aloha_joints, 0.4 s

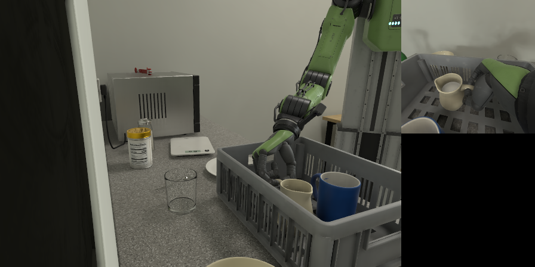R joints 28 13 60 -37 60, 703 -291 89, 48 32 -82, 64 -76 8, 1, tips 17 34 107, 18 56 109, 7 44 66, -10 32 89. Torso joints 913. Camera 1246 -238 362, -88 -39 -27, -40 92 -1
[0.492, 0.223, 1.042, -0.642, 1.050, 0.01, 0.017, 0.034, 0.107, 0.018, 0.056, 0.109, 0.007, 0.044, 0.066, -0.010, 0.032, 0.089, 0.913]

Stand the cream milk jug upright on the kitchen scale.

[0.484, 0.228, 1.105, -0.692, 1.056, 0.00, 0.018, 0.041, 0.103, 0.020, 0.048, 0.104, 0.006, 0.044, 0.067, -0.010, 0.034, 0.092, 0.913]
